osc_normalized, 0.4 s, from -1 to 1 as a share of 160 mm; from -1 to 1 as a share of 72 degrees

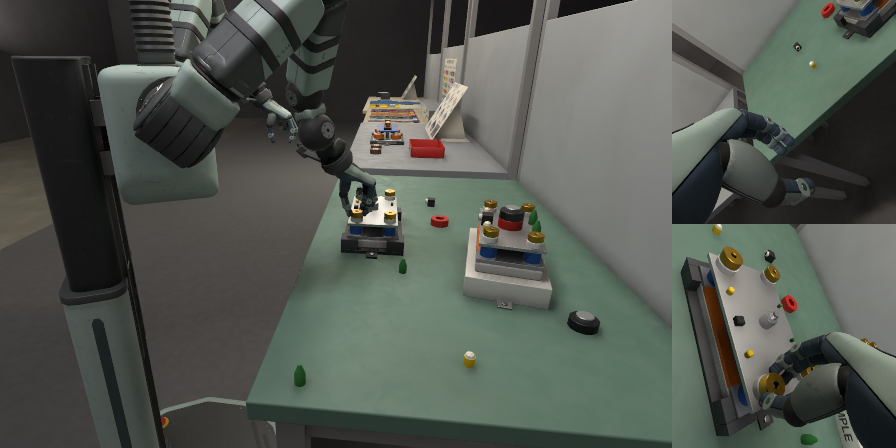R 411 -85 940, 0 0 -100, 100 7 0, 18, tips 13 25 104, 21 55 105, 5 55 105, -8 35 47. L 374 389 1016, 0 0 -100, -94 34 0, 37, tips 12 -15 105, 20 -64 105, 5 -64 105, -8 -34 55. Base. Camera 53 -863 1248, 34 86 -37, 93 -37 1

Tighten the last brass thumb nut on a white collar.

[0.006, -0.002, -0.011, 0.001, -0.003, -0.566, 0.92, -0.010, -0.068, 0.028, 0.006, 0.034, 0.013, 0.003, 0.039, 0.018, 0.000, 0.000, 0.000, 0.000, 0.003, -0.001, 0.000, 0.000, 0.000, 0.08, 0.000, 0.000, 0.000, 0.000, 0.000, 0.000, 0.000, 0.000, 0.000, 0.000, 0.000, 0.000, 0.000, 0.000, 0.000]
